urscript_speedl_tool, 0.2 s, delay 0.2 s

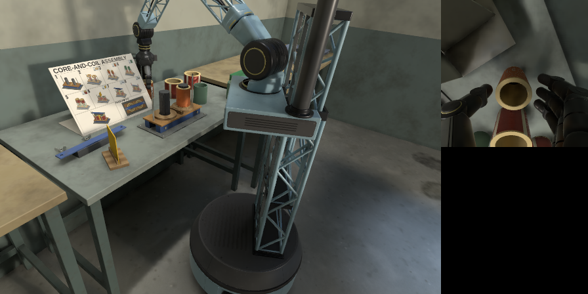R -385 518 1486, -1 100 1, -39 -1 92, 89, tips 0 -57 176, 30 54 178, 0 56 178, -30 55 178. Base. Camera 1394, 4 53 85, 100 -8 0

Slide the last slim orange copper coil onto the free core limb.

speedl(in_tool([-0.002, -0.002, 0.005, 0.00, 0.00, 0.00]), a=5)
rq_move(105)
set_thumb([0.000, 0.000, 0.000])
set_index([0.000, 0.000, 0.000])
set_middle([0.000, 0.000, 0.000])
set_ring([0.000, 0.000, 0.000])
set_base([0.000, 0.000, 0.00])
